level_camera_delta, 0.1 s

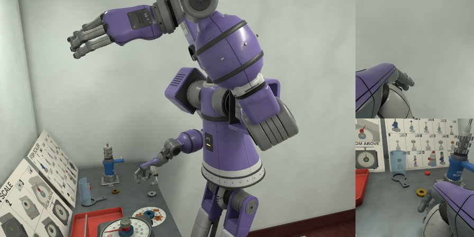R -160 595 1127, -15 87 -47, -96 -2 27, 32, tips 15 15 109, 16 79 109, 6 43 74, -10 40 66. L -165 -30 577, -69 40 60, 64 -3 76, 96, tips 15 12 123, 21 -106 124, 4 -106 125, -13 -107 122. Base. Camera 648, 0 24 97, 100 1 0

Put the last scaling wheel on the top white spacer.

R527521494499500498501t500500500i500499499m500500500r500500499 L499501500500500500500 B500500500
